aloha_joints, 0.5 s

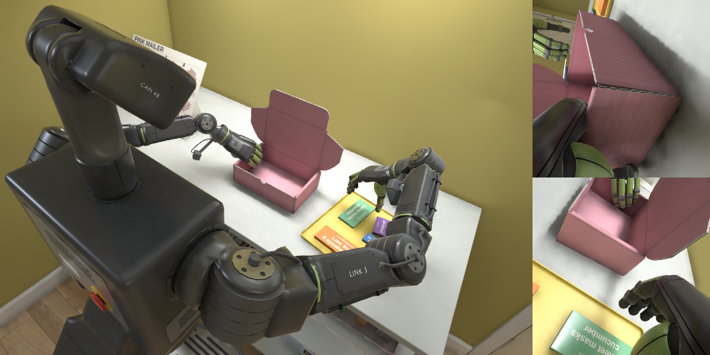R joints 67 30 -48 50 90 -85 -68, 603 -226 910, 0 0 -100, 19 98 0, 82, tips 14 -2 125, 21 95 125, 4 95 125, -13 95 121, -27 96 107. L joints 45 44 -51 86 88 -45 -84, 579 177 844, 58 -7 -81, 3 100 -7, 6, tips 17 -37 124, 21 -57 125, 5 -58 125, -12 -58 122, -27 -59 109. Torso joints 409. Base. Camera -123 -347 1565, 62 41 -67, 59 -80 7
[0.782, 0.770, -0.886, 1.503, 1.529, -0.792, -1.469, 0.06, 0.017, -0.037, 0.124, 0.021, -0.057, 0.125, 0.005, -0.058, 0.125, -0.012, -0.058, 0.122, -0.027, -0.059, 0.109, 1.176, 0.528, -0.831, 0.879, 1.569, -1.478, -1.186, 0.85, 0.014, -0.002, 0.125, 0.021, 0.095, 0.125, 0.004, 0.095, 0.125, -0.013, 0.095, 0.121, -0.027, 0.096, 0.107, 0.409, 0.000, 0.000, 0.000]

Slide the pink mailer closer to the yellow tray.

[0.782, 0.770, -0.885, 1.502, 1.531, -0.792, -1.470, 0.12, 0.016, -0.032, 0.123, 0.020, -0.062, 0.124, 0.005, -0.062, 0.125, -0.012, -0.063, 0.122, -0.027, -0.065, 0.109, 1.176, 0.528, -0.831, 0.878, 1.569, -1.478, -1.186, 0.85, 0.015, -0.002, 0.125, 0.021, 0.095, 0.125, 0.004, 0.095, 0.125, -0.013, 0.095, 0.121, -0.027, 0.096, 0.106, 0.409, 0.000, 0.000, 0.000]
